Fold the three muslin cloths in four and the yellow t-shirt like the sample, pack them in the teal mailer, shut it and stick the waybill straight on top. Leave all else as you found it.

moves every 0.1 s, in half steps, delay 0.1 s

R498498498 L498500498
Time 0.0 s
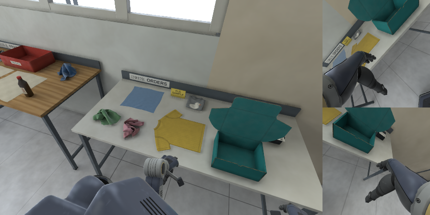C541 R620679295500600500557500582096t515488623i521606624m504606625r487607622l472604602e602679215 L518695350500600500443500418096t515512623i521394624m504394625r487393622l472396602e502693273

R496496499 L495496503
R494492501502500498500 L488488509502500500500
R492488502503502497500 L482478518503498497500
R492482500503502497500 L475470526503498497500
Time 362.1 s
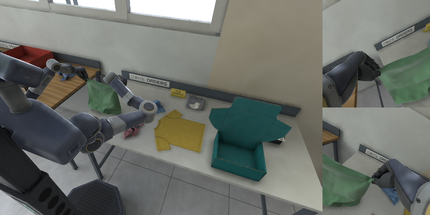C541 R430669497482594527532479592000t515540626i522551626m503550626r487547621l472549610e487644405 L366668518531595510467521408000t515459625i522448626m504452625r487453622l472451610e293673447

R514524528 L510524528
R514524528 L510524526
R514526526 L510524526
R516526525 L510526528
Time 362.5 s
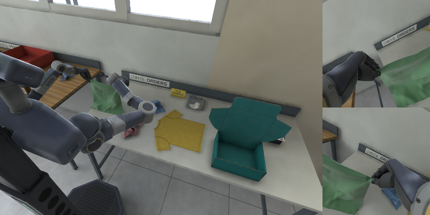C541 R432674503482594527532479592000t515540626i522551626m503550626r487547621l472549610e486646406 L368674525531595510467521408000t515459625i522448626m504452625r487453622l472451610e296674448

R514528526 L508528529
R514528526 L510528526
R514530526 L509528525
R513530524e490508508 L508528525e512498508
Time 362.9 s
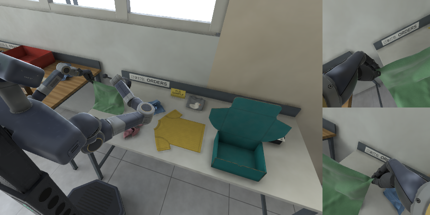C541 R434681509482594527532479592000t515540626i522551626m503550626r487547621l472549610e484649408 L370681531531595510467520408000t515459625i522448626m504452625r487453622l472451610e300676449

R513530522 L508530525e511498506
R513526520 L507526521e511500506
R512524518 L506522517
R509518512 L505516513
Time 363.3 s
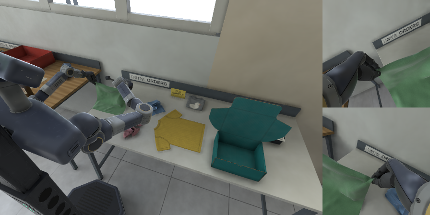C541 R436688515482594528532479592000t515540626i522551626m503550626r487547621l472549610e481652410 L372688537531595510467521408000t515459625i522448626m504452625r487453622l472451610e302676450

R508512507 L504512509
R507506503
hold
hold
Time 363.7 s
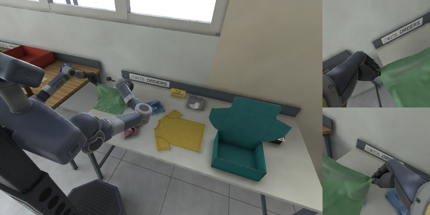C541 R436690516482594528532479592000t515540626i522551626m503550626r487547621l472549610e480653411 L373690538531595510468521408000t515459625i522448626m504452625r487453622l472451610e303676451

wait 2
L500498498
R503502493502502498500 L499500494502500500500
R502506489503502495500 L495504489504498501500
R499510484505502493500 L493510485507498503500
R495514479504502491500 L492514481511498504500
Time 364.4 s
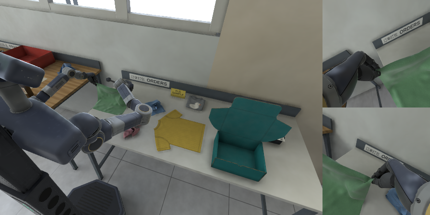C541 R436691516484594529532477592000t515540626i522551626m503550626r487547621l472549610e480654410 L373691538530594512468522408000t515459625i522448626m504452625r487453622l472451610e303678449

R494518475506502489500 L492518475513498505500
R492520473508504488500 L490518474513498505500
R492520471510502490500 L490518472513498501500
R494520471508500492500e507518486 L490518472512498499500
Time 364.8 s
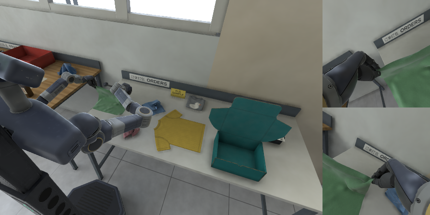C541 R434695511492594534532470590000t515540626i522551626m503550626r487547621l472549610e481659407 L370695533527594522469530410000t515459625i522448626m504452625r487453622l472451610e300686441

R496520470507502494500e507518484 L489518470510500498500
R494520471509502496500e504524483 L489518470508500498500
R493520469510500498500 L489518470510500498500
R493520469508500498500 L489518470509500496500
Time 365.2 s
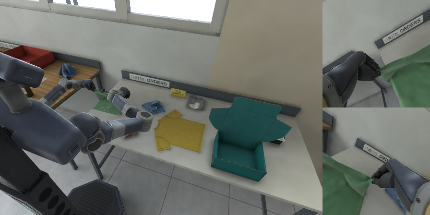C541 R432700505496591541531462587000t515540626i522551626m503550626r487547621l472549610e483664403 L368700527528591529470537412000t515459625i522448626m504452625r487453622l472451610e300694431

R493518469507500496500 L490516472509500496500
R494518471509500496500 L490518472508500498500
R494520471509500496500 L490520472508500498500e500524455
R494522473509502496500 L490520472509500496500
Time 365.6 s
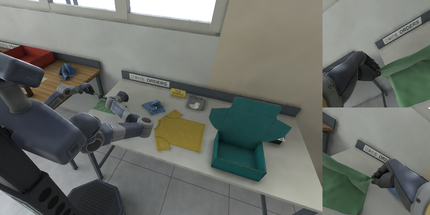C541 R430703500497589546530457585000t515540626i522551626m503550626r487547621l472549610e483669400 L367703522530589534470543415000t515459625i522448626m504452625r487453622l472451610e300699423

R494524473507502496500e498524482 L490520474509500496500
R494524473508500498500e500522482 L490522474510500498500
R494524475508500498500 L490524474510500498500
R494526475509500496500 L491524475507500496500
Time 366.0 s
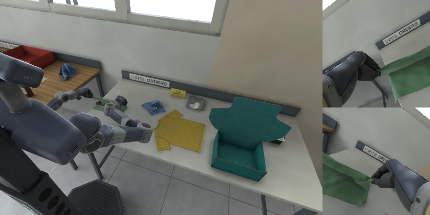C541 R429708494499586552529451582000t515540626i522551626m503550626r487547621l472549610e483675395 L365708516532586540471549418000t515459625i522448626m504452625r487453622l472451610e302705411

R494526475509500496500 L491524477507500496500
R495526477507500496500 L491526477510500498500
R495528479507500496500 L491526477510500498500
R496528480509502496500e492520481 L491526479509500496500
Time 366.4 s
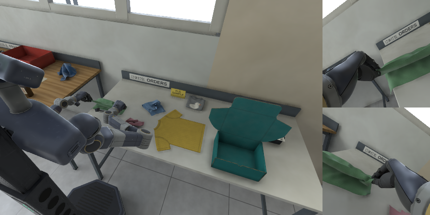C541 R427714489501582557527445579000t515540626i522551626m503550626r487547621l472549610e481681390 L363714511534582546473555421000t515459625i522448626m504452625r487453622l472451610e307709400

R496526482508502498500 L492524483507502496500
R497524484506500499500 L493522487506500499500
R497520488503500497500 L494518489504500499500
R500512492503500497500 L496512491504500499500
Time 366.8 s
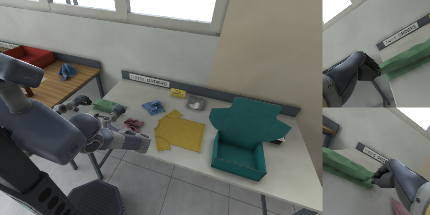C541 R426720486503578562527440575000t515540626i521551626m503549626r487547621l472549610e479686386 L362720508536579550474560425000t515459625i522448626m504452625r487453622l472451610e309710391

hold
hold
L498500498
hold
hold
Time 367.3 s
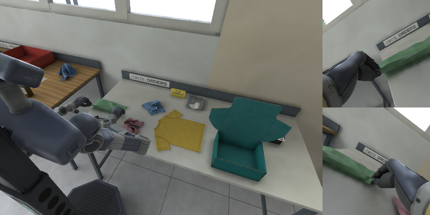C541 R426721485504578563526438574000t515540626i521551626m503549626r487547621l472549610e479686385 L362721507536578551474561426000t515459625i522448626m504452625r487453622l472451610e308709390

R499500494502500500500 L497498495502500500500
R498502490506500499500 L494500491505500497500e472492496
R499502488506500499500 L494502489505500497500e462488496
R499500488506500499500 L493502487506500499500e465488498
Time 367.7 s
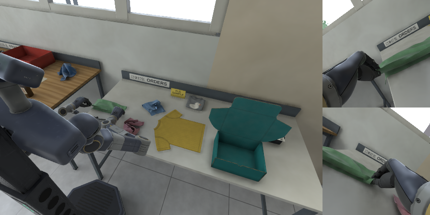C541 R425722484504576565525436573000t515540626i521551626m503549626r487547621l472549610e479687385 L361721506537576553475564427000t515459625i522448626m504452625r487453622l472451610e305709390

R499500488505502497500 L494502489506500499500e467486497
R499502488505502497500 L494502489506500499500e471486498
hold
R502500498
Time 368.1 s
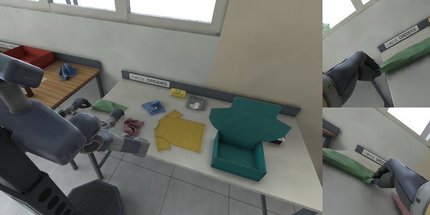C541 R425722482505573568525433570000t515539626i521550626m503549626r487547621l472549610e478689383 L361722504538574556475567430000t515459625i522448626m504452625r487453622l472451610e299706389

R502500500500500500500
hold
Lt500489496i499508498l500499500
Rt501507497i499498499m500502499r500505501l499505500 Lt500495498i499502499m500497500r500495501l499495500
Rt501496498i500510501m500511500r500510501l500510501 Lt500507499i500490501m500486501r500490500l498486501
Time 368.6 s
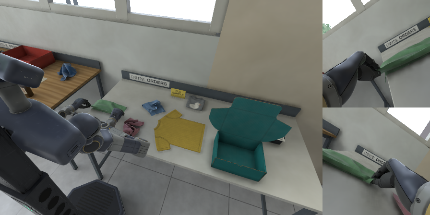C541 R425722482505573568525433570000t515539626i521550626m503549626r487547621l472549610e478689383 L361722504538574556475567430000t515460625i522448626m504452625r487453622l472451610e298706389

Rt500488499i500516501m500519502r499518501l500518500 Lt499515499i499488499m500482500r500482501l499482500
Rt501487499i500517501m501515501r500514500l500514500 Lt499517499i499485500r500480501l501483500
Rt500489500i500513499m501509499r501508499l501507499 Lt500512500i500489499m500489500r500487500
Rt500496499i500506498r501506499l500505499 Lt500505500l501494499
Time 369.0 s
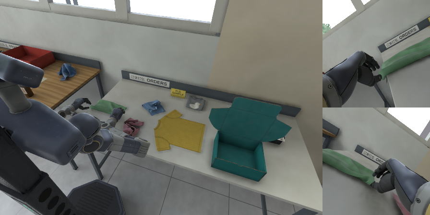C541 R425722482505573568525433570022t515528625i521564627m504566627r487564622l472566610e478689383 L360722504538574556475567430023t515473624i521435626m504435625r487433623l472432610e298705389

Rt500499500i500501499m500501499 Lm500497500
Rr500503500
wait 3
R499498496 L499498496
R498498490 L494498491e478490503
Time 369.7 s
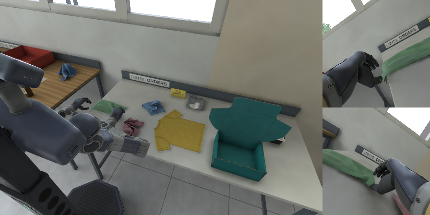C541 R425722482505573568525433570027t515526625i521567626m504568625r488568621l472569609e478689383 L360722504538574556475567430030t515476624i521430625m504431625r487430622l472428609e298705389

R496498482 L491496486e460480505
R495494479 L490494482e454476504
R497490478498500498500 L488494482e456474504
R498490480 L486494483e458470505
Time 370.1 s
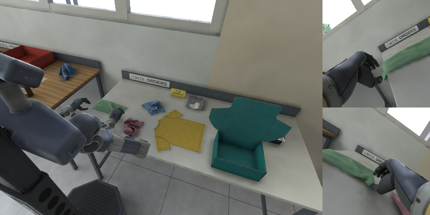C541 R424721479506573568525433570027t515526625i521567626m504568625r488568621l472569609e479689381 L358721502538574556475567430030t515476624i521430625m504431625r487430622l472428609e289701389

R495486479496498499500 L485488479500504500500e454464504
R495478477491498498500 L479486478500506502500e448458505
R497472476489498498500 L474484477503504503500e446454506
R495464479487496499500 L471480478503506503500e444446506
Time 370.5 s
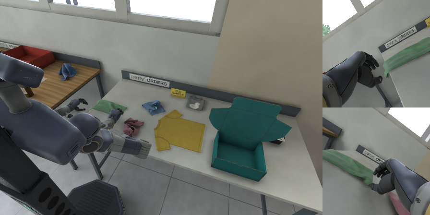C541 R423718474506577564523437574027t515526625i521567626m504568625r488568621l472569609e481687380 L354719498538574556472567431030t515476624i521430625m504431625r487430622l472428609e278692390

R498458482485496497500 L465472479503508503500e442436507
R500460490485494495500 L468472486503508503500e454444506
R499468496487490497500 L478482495501510504500e470458511
R500474500489488498500 L482490500499510504500e456430542
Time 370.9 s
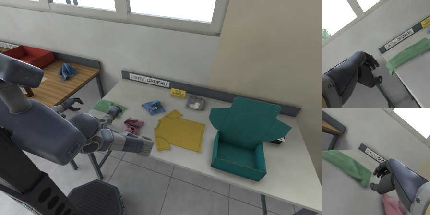C541 R423710471505583556518445581027t515526625i521567626m504568625r488568621l472569609e485681383 L347714494539574556466567434030t515476624i521430625m504431625r487430622l472428609e268680391

R502476500491488498500 L482490502498510502500
R500474500489488498500 L486488503500516500500e454364598
R502472500487486499500 L488486503500518500500e478328632
R500470502487484497500 L492488502500514500500e519314662
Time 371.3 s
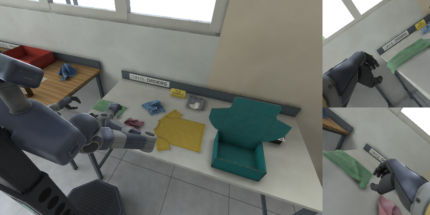C541 R422705471501587549510451587027t515526625i521567626m504568625r488568621l472569609e490673385 L344712495543575551458566438030t515476624i521430625m504431625r487430622l472428609e259650412

R503470503487484497500e509466512 L491490504502504502500e535376615
R502480500491490498500e513460513 Le522454542
R501490496e510470510 L498498498
hold
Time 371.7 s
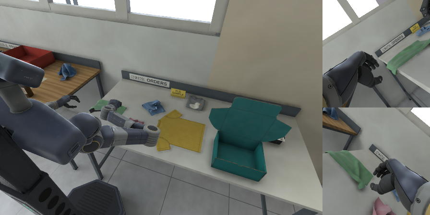C541 R423700471499591542501458591027t515526625i521567626m504568625r488568621l472569609e493665388 L343710496545574550455567440030t515476624i521430625m504431625r487430622l472428609e264634427

hold
hold
hold
R502500498
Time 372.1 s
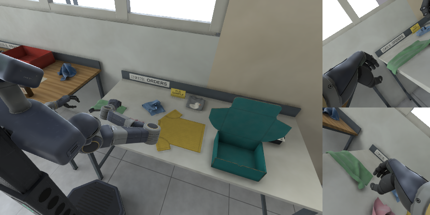C541 R423700471499591542501458591027t515526625i521567626m504568625r488568621l472569609e493665387 L343710496545574550455567440030t515476624i521430625m504431625r487430622l472428609e264634427

R502500498 L502498498
hold
hold
Le497506495
Le489522480
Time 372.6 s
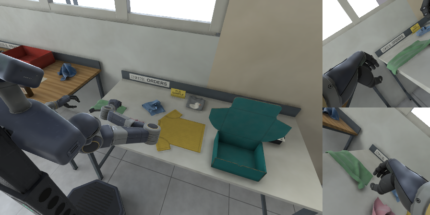C541 R423700471499591542501458591027t515526625i521567626m504568625r488568621l472569609e493665387 L343710496545575550455567440030t515476624i521430625m504431625r487430622l472428609e264635426

Le487524476
L500498498
Le496508493
hold
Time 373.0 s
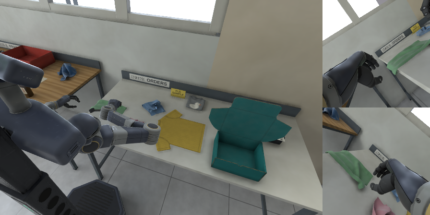C541 R423700471499591542501458591027t515526625i521567626m504568625r488568621l472569609e493665387 L343710496545575550455567440030t515476624i521430625m504431625r487430622l472428609e262638423

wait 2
L502498498
L506496499
L510492498502500498500
L514490499505500495500
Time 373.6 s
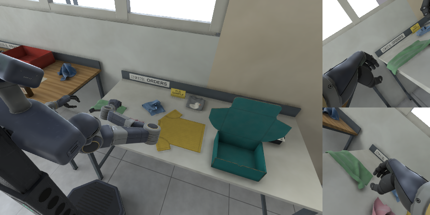C541 R423700471499591542501458591027t515526625i521567626m504568625r488568621l472569609e493665387 L344710496545574550455567440030t515476624i521430625m504431625r487430622l472428609e262639423

L520486500507498494500
L524482499507498494500e503518503
L528478498507498492500e503516505
L533472499508496490500e503522503
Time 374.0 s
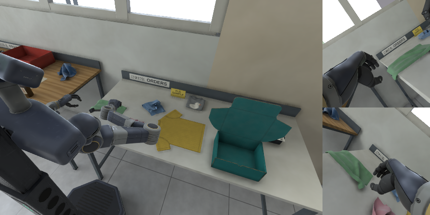C541 R423700471499591542501458591027t515526625i521567626m504568625r488568621l472569609e493665387 L348707496548570553459571443030t515476624i521430625m504431625r487430622l472428609e262643423

L535468501510494490500e504532501
L537466500512492489500e504536501
L537462500512492487500
L536458498512490487500
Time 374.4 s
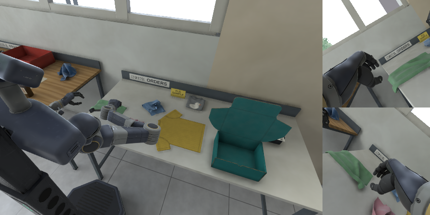C541 R423700471499591542501458591027t515526625i521567626m504568625r488568621l472569609e493665387 L356700497550561561468579447030t515476624i521430625m504431625r487430622l472428609e263650423

L533456499512488487500
L531456499510486488500e512550497
L528454498508484488500e513554495
L524454497506482489500e517556494
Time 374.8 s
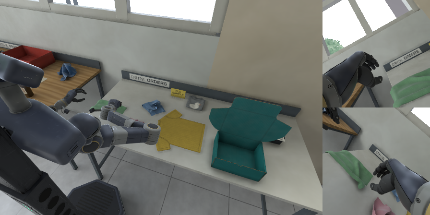C541 R423700471499591542501458591027t515526625i521567626m504568625r488568621l472569609e493665387 L362691498550553569479584450030t515476624i521430625m504431625r487430622l472428609e264657422

L520454496504480489500e521556495
L515458495500480490500e525558492
L511462494496480491500e526560490
L508466490492480493500e530562489
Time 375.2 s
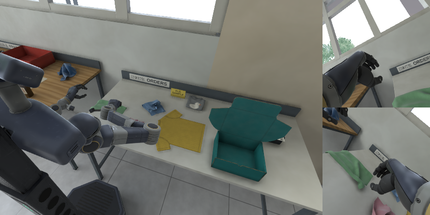C541 R423700471499591542501458591027t515526625i521567626m504568625r488568621l472569609e493665387 L367681497543548576494586450030t515476624i521430625m504431625r487430622l472428609e269670421

L505470487489482496500e536564488
L505474485485484497500e542564487
L506480482481486498500e548564487
L511484483479492496500e556564486
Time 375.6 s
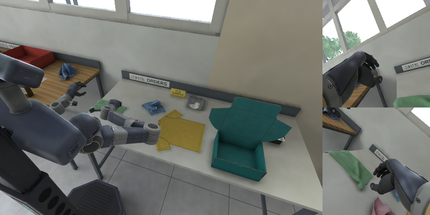C541 R423700471499591542501458591027t515526625i521567626m504568625r488568621l472569609e493665387 L367675495535553577505581442030t515476624i521430625m504431625r487430622l472428609e276683418

L513486487476498495500e563562486
L517488492478504493500e565554490
L520488500479506490500e563548497
L520490508482508485500e561538499
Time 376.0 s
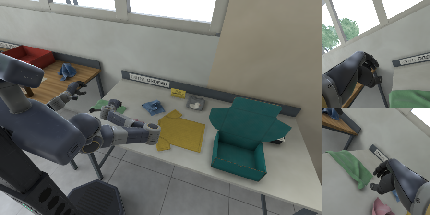C541 R423700471499591542501458591027t515526625i521567626m504568625r488568621l472569609e493665387 L371672493536565566510568427030t515476624i521430625m504431625r487430622l472428609e293699415

L519490514486508481500e555530498
L516492519487508478500e553526497
L516494519487508476500e554524494
L514496517484508475500e553522490
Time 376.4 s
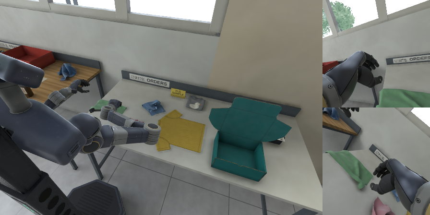C541 R423700471499591542501458591027t515526625i521567626m504568625r488568621l472569609e493665387 L376671496550567555514557419030t515476624i521430625m504431625r487430622l472428609e305705414

L509498514484508475500e552520486
L507504513486508474500e549520481
L503508512486508472500e546518478
L498512511485508470500e546516476
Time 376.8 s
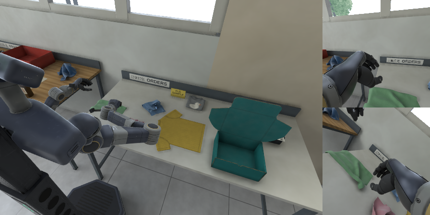C541 R423700471499591542501458591027t515526625i521567626m504568625r488568621l472569609e493665387 L379671499563563545518545413030t515476624i521430625m504431625r487430622l472428609e313708412

L496516509485506470500e543514472
L491520506485504470500e540512469
L485524505485504470500e536510468
L480530502486504472500e531508465
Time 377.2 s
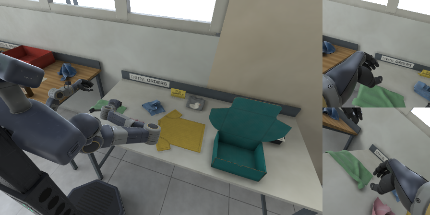C541 R423700471499591542501458591027t515526625i521567626m504568625r488568621l472569609e493665387 L378675501580550533522528406030t515476624i521430625m504431625r487430622l472428609e324712404

L479534498488502474500e528506461
L480538492489500478500e525504456
L480544484492500481500e520504451
L484552473493502487500e512502442
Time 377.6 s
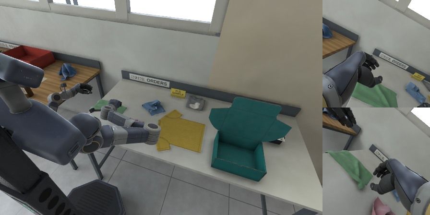C541 R423700471499591542501458591027t515526625i521567626m504568625r488568621l472569609e493665387 L375681500588538528524516404030t515476624i521430625m504431625r487430622l472428609e329713397

L488560462495504495500
L488564454498504502500e494494434
L486564448500506510500e481492432
L486560444503508516500e470488437
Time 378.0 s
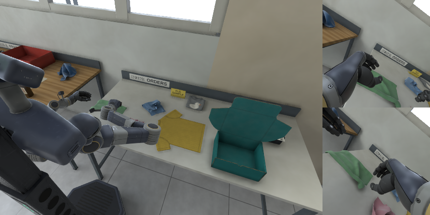C541 R423700471499591542501458591027t515526625i521567626m504568625r488568621l472569609e493665387 L372694493590535525523511403030t515476624i521430625m504431625r487430622l472428609e330712383

L478556447504508520500e463484445
L473552451505508523500e457482452
L468544456508510527500e450480460
L461536461510510528500e444478467
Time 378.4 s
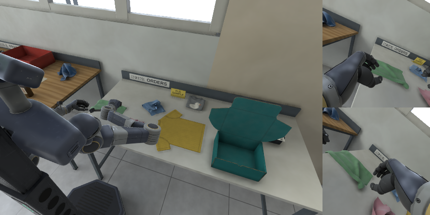C541 R423700471499591542501458591027t515526625i521567626m504568625r488568621l472569609e493665387 L367709480585549521513518403030t515476624i521430625m504431625r487430622l472428609e318708367

L457526471512510528500e441476474
L456520475512510528500e439476483
L455512483515512530500e439476491
L455504489517512531500e440474497
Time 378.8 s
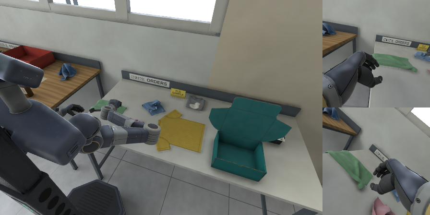C541 R423700471499591542501458591027t515526625i521567626m504568625r488568621l472569609e493665387 L357715474574565520500529404030t515476624i521430625m504431625r487430622l472428609e305702363

L456496495519512529500e441474503
L459490501518512527500e442474508
L464482506520512526500e446474514
L470476511520512526500e449474517
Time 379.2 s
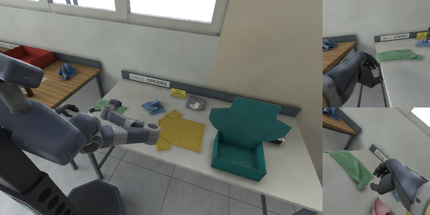C541 R423700471499591542501458591027t515526625i521567626m504568625r488568621l472569609e493665387 L348715474562575523486539409030t515476624i521430625m504431625r487430622l472428609e295698364

L472474512520512524500e453476520
L476472513519512522500e457476520
L481470514521510520500e462478521
L487468515520510518500e466480522
